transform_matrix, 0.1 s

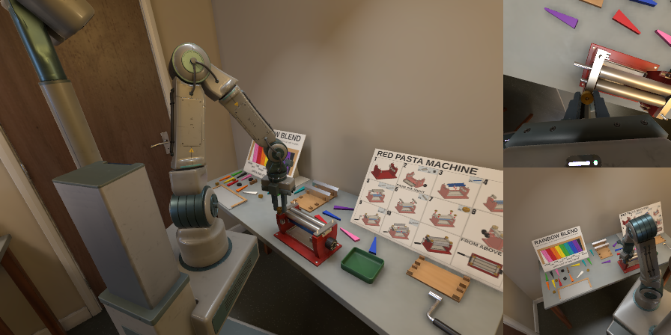R 306 -165 904, 0 1 -100, -14 -99 -1, 23. Base. Camera -367 -414 1371, 82 42 -38, 40 -91 -13
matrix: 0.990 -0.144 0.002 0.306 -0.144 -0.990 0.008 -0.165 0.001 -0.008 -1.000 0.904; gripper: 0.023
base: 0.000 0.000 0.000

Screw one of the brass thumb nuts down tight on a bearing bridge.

matrix: 0.958 0.288 -0.002 0.306 0.288 -0.958 0.008 -0.167 0.001 -0.008 -1.000 0.904; gripper: 0.033
